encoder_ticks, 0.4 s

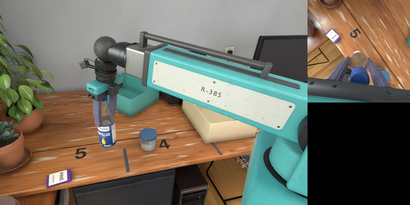R joints 0 96 44 0 -88 -1, 649 1 215, 14 0 -99, 1 -100 0, 64. Torso joints 645. Camera 196 428 622, 43 -76 -49, -86 -51 3
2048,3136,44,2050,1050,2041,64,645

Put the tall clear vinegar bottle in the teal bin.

2056,3146,47,2051,1040,2039,57,646
